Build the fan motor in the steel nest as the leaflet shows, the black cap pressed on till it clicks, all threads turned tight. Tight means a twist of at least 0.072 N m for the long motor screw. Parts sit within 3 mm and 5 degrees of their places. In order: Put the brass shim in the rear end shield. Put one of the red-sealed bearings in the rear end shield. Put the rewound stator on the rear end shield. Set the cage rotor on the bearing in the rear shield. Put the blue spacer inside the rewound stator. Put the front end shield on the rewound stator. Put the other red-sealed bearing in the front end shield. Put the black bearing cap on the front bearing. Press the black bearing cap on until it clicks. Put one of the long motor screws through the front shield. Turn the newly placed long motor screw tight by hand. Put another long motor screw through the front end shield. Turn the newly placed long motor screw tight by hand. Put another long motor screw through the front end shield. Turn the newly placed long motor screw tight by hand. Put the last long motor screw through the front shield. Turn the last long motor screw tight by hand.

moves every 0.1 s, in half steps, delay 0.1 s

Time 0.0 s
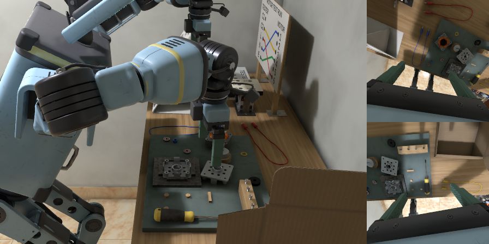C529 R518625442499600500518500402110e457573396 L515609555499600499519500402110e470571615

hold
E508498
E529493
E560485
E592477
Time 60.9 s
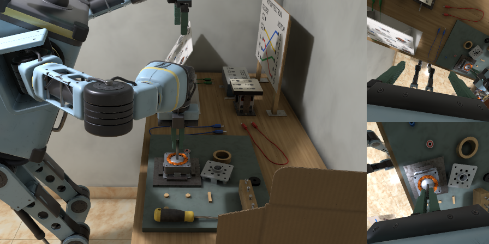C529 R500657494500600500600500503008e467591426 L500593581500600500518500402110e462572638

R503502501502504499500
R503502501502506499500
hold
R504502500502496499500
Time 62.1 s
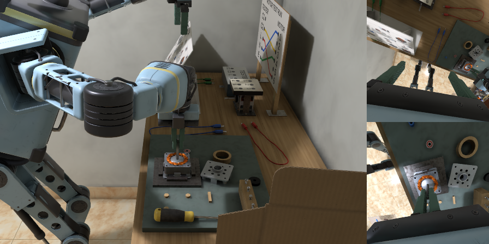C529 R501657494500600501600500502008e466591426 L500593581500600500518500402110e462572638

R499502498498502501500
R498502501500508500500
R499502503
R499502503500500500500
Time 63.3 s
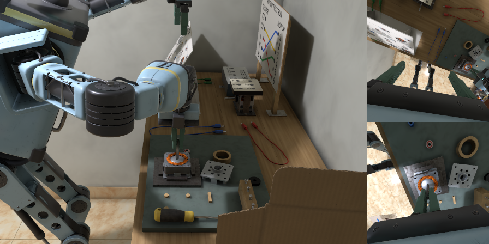C529 R501657494499600500600501501008e467591427 L500593581500600500518500402110e462572638

R505500497501498497500
R504500495501506497500
R504500495499508498500
R505502497499502498500
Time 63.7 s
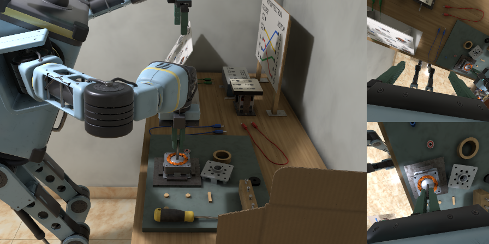C529 R501657494499600501600501501008e466591426 L500593581500600500518500402110e462572638

R502502496498496497500
R500500496498494497500
hold
R501500497499502498500
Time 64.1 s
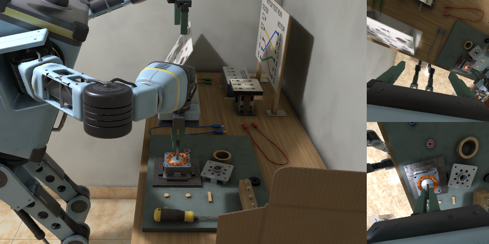C529 R501657494500600501600500503008e466591426 L501593581500600500518500402110e462572638

R499502498499506498500
hold
R498502501498500501500
R498500501498498501500
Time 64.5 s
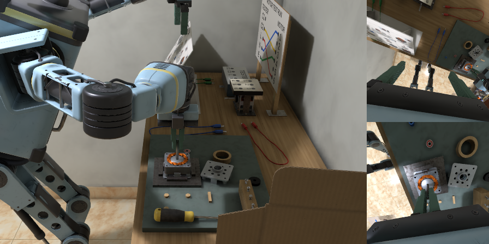C529 R500657494501600500600499501008e466591426 L500593581500600500518500402110e462572638

hold
hold
R501500502501500502500
hold
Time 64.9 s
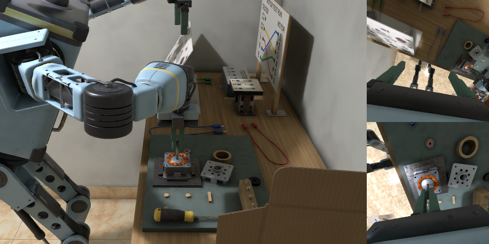C529 R500657494500600500600500502008e466591426 L500593581500600500518500402110e462572638

R500500504
hold
hold
hold
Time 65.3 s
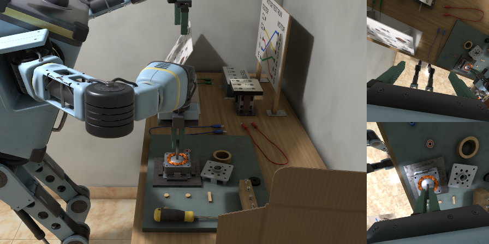C529 R500657494500600499600500502008e467591426 L501593581500600500518500402110e462572638

R500502500503500501516
hold
R500502500
R500500500500500500500
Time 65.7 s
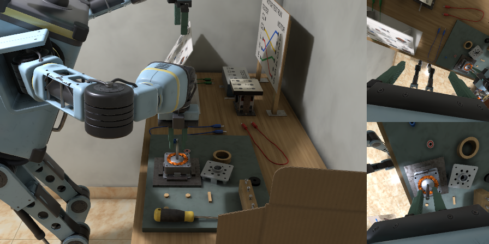C529 R500657494500600500600500502024e466592426 L501593581500600500518500402110e462572638

R500500500
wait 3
R500480500
R500458500
R499450503
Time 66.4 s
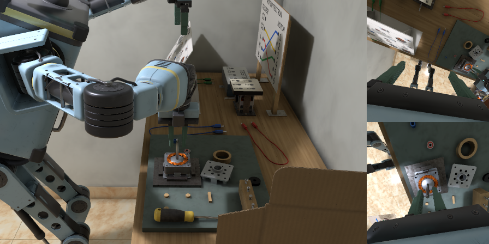C529 R500651494500600500600500502024e466590426 L501593581500600500518500402110e462572638

R499458510500500500508
R498482529
R499510549
R498536568e547502549
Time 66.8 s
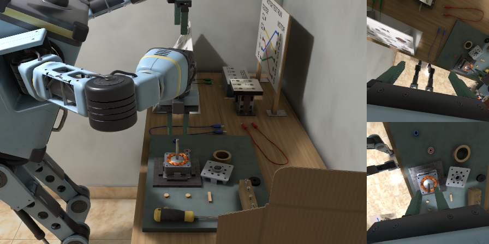C529 R500649502500600500600500502032e470588430 L500593581500600500518500402110e462572638

R498550580e555502565
R496556584
R494556585
R493560583501500502500
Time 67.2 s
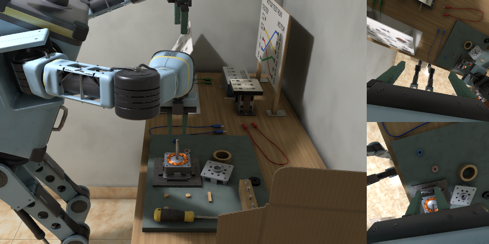C529 R499660518500600500600500502032e482591445 L500593581500600500518500402110e462572638

R497554581
R497550574
R495544563e525520562
R497532546
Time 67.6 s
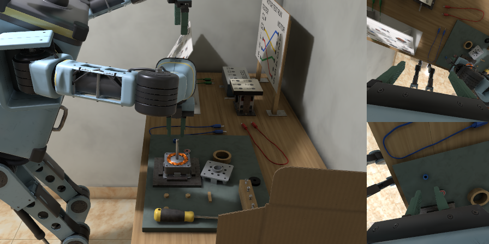C529 R499672536499600500600501502032e489597461 L501593581500600500518500402110e462572638

R499520531
R501508513
R499502503
hold
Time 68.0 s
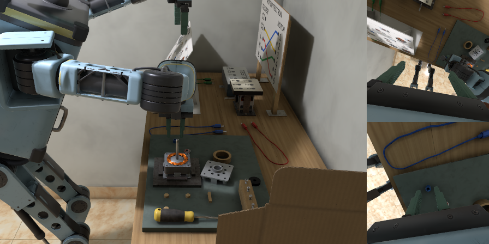C529 R499674539500600500600500502032e490599465 L501593581500600500518500402110e462572638

R500500500
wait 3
R500512500
R500522500
R500524500
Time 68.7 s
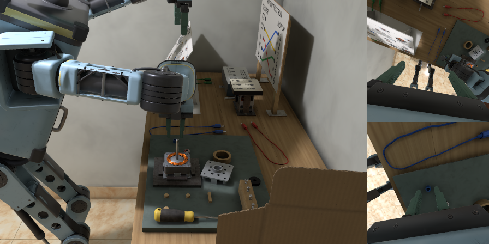C529 R499677539500600500600500502032e490600465 L500593581500600500518500402110e462572638

R502518499
R502510499
hold
hold
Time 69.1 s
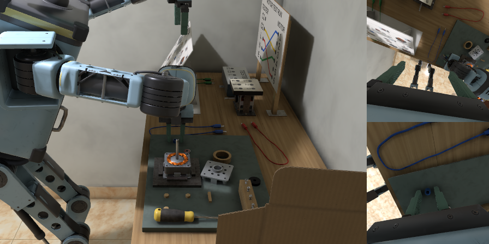C529 R499679539500600500600500502032e490601465 L501593581500600500518500402110e462572638

R498500501500500500468
hold
hold
hold
hold
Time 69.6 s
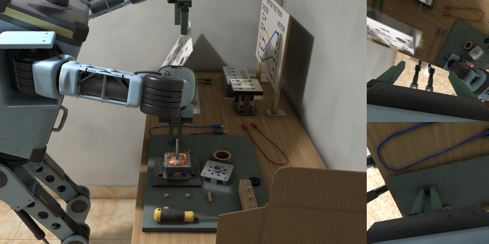C529 R499679539500600500600500502014e490602466 L501593581500600500518500402110e462572638

hold
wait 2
R500476493500496500500
R502452483500492500500
R501436455500482500500
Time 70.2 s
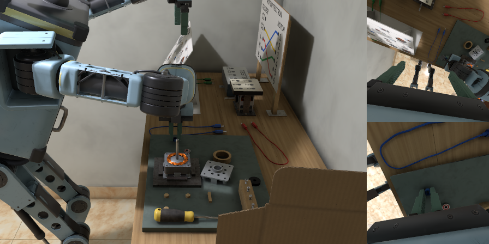C529 R499674537500600500600500505014e490599463 L501593581500600500518500402110e462572638

R498434429500472500500e473456430
R499432415500464500500
R499434412500462500500
R501438411497464499500
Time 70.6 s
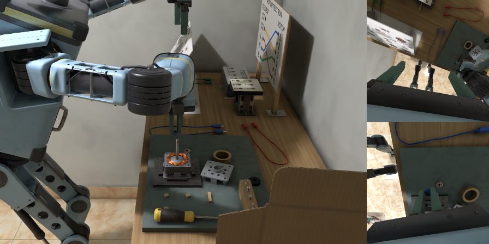C529 R499657517500600501594500533014e482591445 L501593581500600500518500402110e462572638

R501440411497464499500
R500446417498464501500
R499454424500468500500e448486443
R500468444500476500500
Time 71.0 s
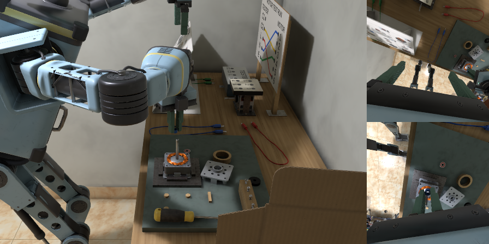C529 R498646500500600501583500555014e470587430 L501593581500600500518500402110e462572638

R499480466500484500500
R500490484
hold
hold
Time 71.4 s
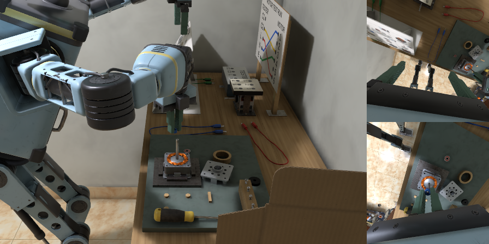C529 R498644497499600501581500559014e466587427 L501593581500600500518500402110e462572638

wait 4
R507508491
R513516483
R510520485
R505516492
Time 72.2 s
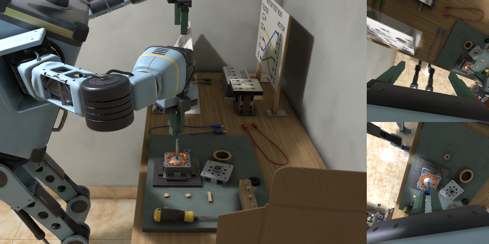C529 R500647495499600501581500559014e465588426 L501593581500600500518500402110e462572638

R502512496
R502510499
R500510500
R500508500
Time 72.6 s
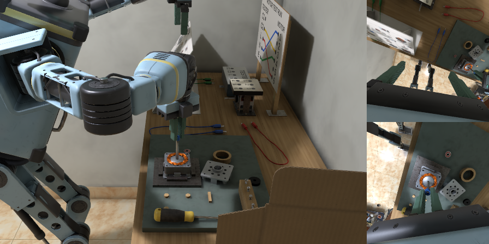C529 R500650494499600501581500559014e465589425 L501593581500600500518500402110e462572638

hold
hold
hold
R500514500
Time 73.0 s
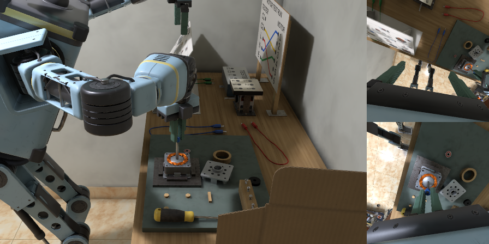C529 R500650494499600501581500559014e465590425 L501593581500600500518500402110e462572638

R500530500
R500538500
R500538500
R501538502499500498500
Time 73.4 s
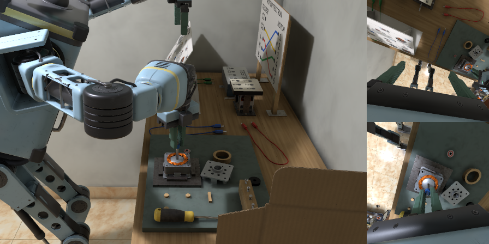C529 R500659494499600500581500559014e466592426 L501593581500600500518500402110e462572638

R500538500
R502532499e505504504
R500526500
R500514500
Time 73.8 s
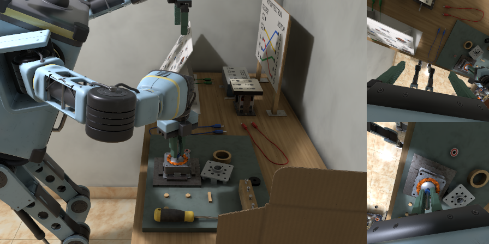C529 R500665494500600500581500559014e467594427 L501593581500600500518500402110e462573638

hold
hold
hold
R500500500500500500510
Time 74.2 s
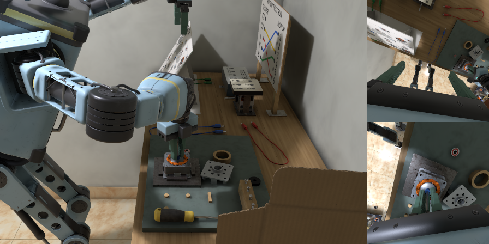C529 R500665494500600500581500559014e467594427 L501593581500600500518500402110e462572638

R500500500500500500508
hold
hold
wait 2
R500480500
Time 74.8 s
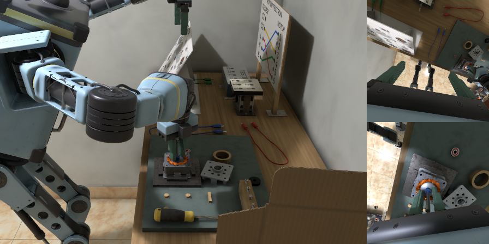C529 R500665494500600500581500559022e467594427 L501593581500600500518500402110e462572638

R500456500
R500432500
R500422500
R504430500498496501500
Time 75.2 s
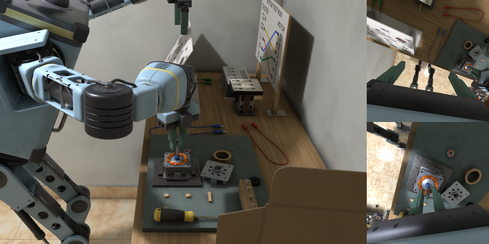C529 R501650494500600500580500559022e466590426 L500593581500600500518500402110e462572638

R511450498498492501540
R530482499500484500540e508486509
R547510498500474500540
R561540497500466500540
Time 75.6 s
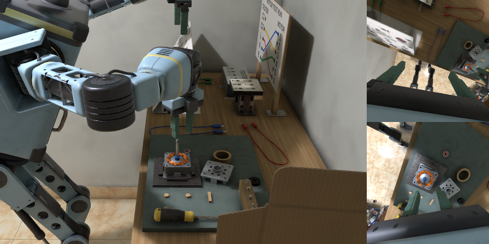C529 R508648494500600500570500571062e468588428 L500593581500600500518500402110e462572638

R567560495500460500538
R571568495500458500500
R569570494499460498500
R562564496499464498500
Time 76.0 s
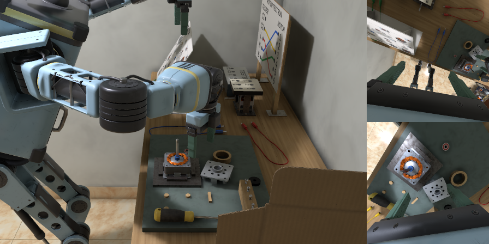C529 R521661493499600500549501587092e474593434 L501593581500600500518500402110e462572638

R552554497501470497500e524516530
R538538498501478497500
R524524497500486500500
R512512500500494500500
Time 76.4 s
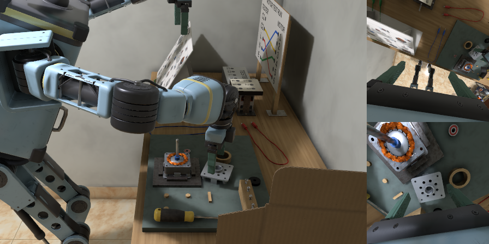C529 R530670492499600500532501595092e478596439 L501593581500600500518500402110e462572638

hold
hold
hold
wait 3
R500518500
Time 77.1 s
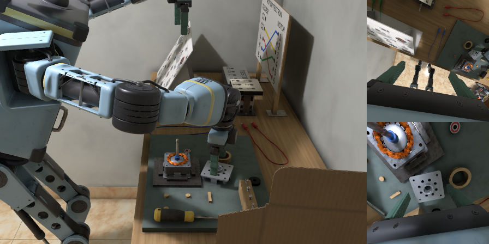C529 R531670492500600500532500595092e478597439 L501593581500600500518500402110e462572638

R500538500
R499542498
R500534500
R498520501
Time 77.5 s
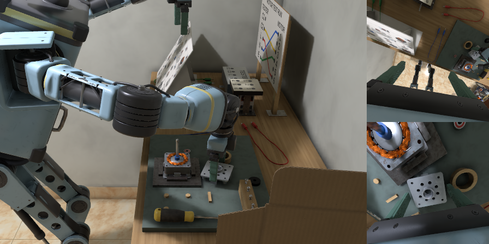C529 R531677492500600500532500595092e479600440 L501593581500600500518500402110e462572638

hold
R500500500
R500500500500500500460
R500500500500500500460
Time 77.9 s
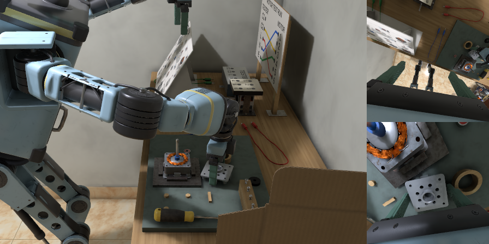C529 R531679492500600500532500595089e479601440 L500593581500600500518500402110e462572638

R500500500500500500460
R500500500500500500490
R500500500500500500490
R500500500500500500490
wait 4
R500478500
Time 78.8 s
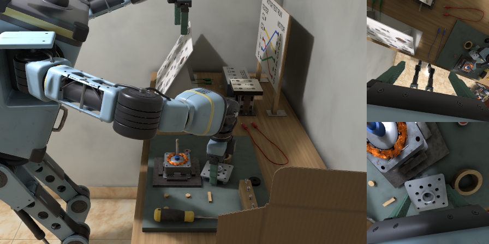C529 R530678492499600500532501595083e479601440 L501593581500600500518500402110e462572638

R497452499500504500500
R487426501500516500500
R472412503500532500500e481458476
R460406503500544500500e478454474
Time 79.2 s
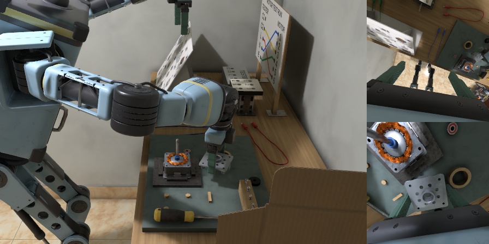C529 R526662493501600500548500588083e476595437 L501593581500600500518500402110e462572638

R455412503501550502500e476460475
R460424503501546502500e483474482
R464438502501544502500e484478484
R457466502499548503500
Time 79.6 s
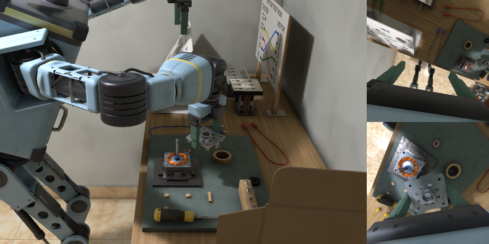C529 R517647493500600500576500565083e472588432 L501593581500600500518500402110e462573638

R451484503500558500500
R439500503500570500500
R433506505501578502500
R445520505501564502500e484502484
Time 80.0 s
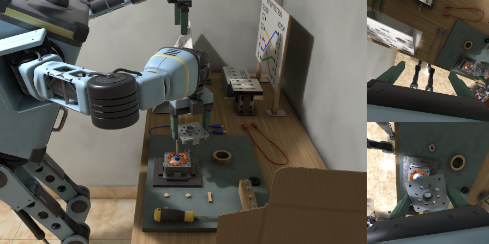C529 R506646494500600500597500525083e467588427 L500593581500600500518500402110e462572638

R463534503501544502500
R482544501501524502500
R493550500
R498550501
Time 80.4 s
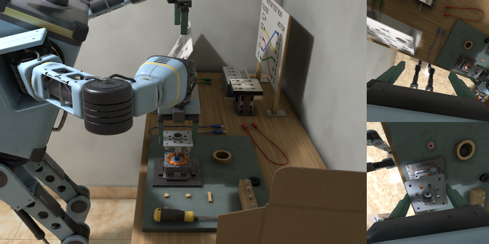C529 R500657494500600500600500503083e466591426 L501593581500600500518500402110e462572638

R500548500
R501540502
R500532500
R500518500
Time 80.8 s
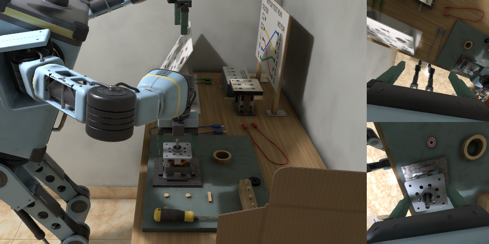C529 R500665494500600500600500504083e467594427 L501593581500600500518500402110e462572638

hold
hold
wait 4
R500506500500502500500
R500512500
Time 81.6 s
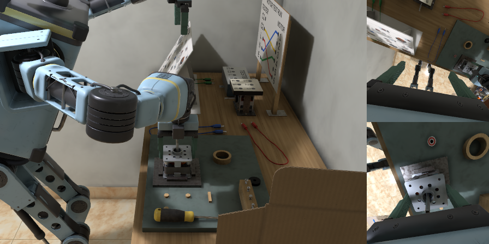C529 R500666494500600500600500503083e467595427 L501593581500600500518500402110e462572638

R500512500
R500510500
hold
hold
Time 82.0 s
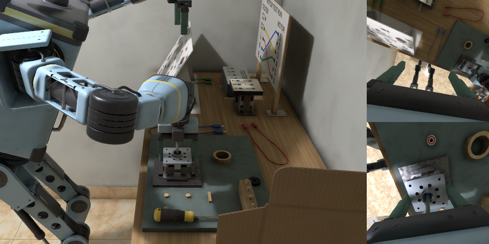C529 R500668494500600500600500503083e468595427 L500593581500600500518500402110e462572638

hold
R500500500500500500500
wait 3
R500500500500500500513
hold
hold
